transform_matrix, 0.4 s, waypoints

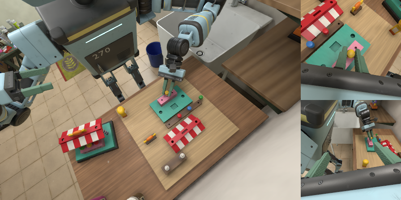R 267 -258 351, -5 92 -38, 96 14 22, 110. L 435 108 100, 38 -56 -74, -84 -55 -1, 19. Base. Camera 710 -67 682, -44 14 -89, 53 84 -13
right matrix: -0.260 0.964 -0.047 0.267 0.358 0.142 0.923 -0.258 0.897 0.223 -0.383 0.351; gripper: 0.110
left matrix: 0.397 -0.836 0.378 0.435 -0.620 -0.548 -0.562 0.108 0.677 -0.011 -0.736 0.100; gripper: 0.019
base: 0.000 0.000 0.000

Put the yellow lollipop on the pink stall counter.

left matrix: 0.398 -0.836 0.378 0.436 -0.620 -0.548 -0.562 0.108 0.677 -0.011 -0.736 0.091; gripper: 0.014
